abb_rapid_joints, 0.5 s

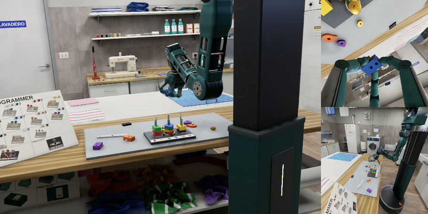R joints 9 4 121 -18 -111 -21, 498 -106 218, 76 -18 -62, 65 27 71, 31, tips 0 -24 151, 20 11 151, -21 12 151. Torso joints 834. Base. Camera -599 735 473, 79 -57 -23, -59 -80 -5
MoveAbsJ [8.9,3.7,121.3,-17.8,-111.0,-21.2], vmax, fine, tool0;
g_MoveTo 31.0;
Set_thumb [0.0,-24.5,151.1];
Set_index [19.9,11.5,150.9];
Set_middle [-20.7,12.0,151.4];
Set_torso [834.2];
Set_base [0.0,0.0,0.0];

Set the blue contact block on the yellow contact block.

MoveAbsJ [2.7,2.6,119.9,-43.3,-111.5,-73.2], vmax, fine, tool0;
g_MoveTo 16.5;
Set_thumb [0.0,-13.2,146.2];
Set_index [10.4,3.5,145.9];
Set_middle [-8.8,0.0,144.4];
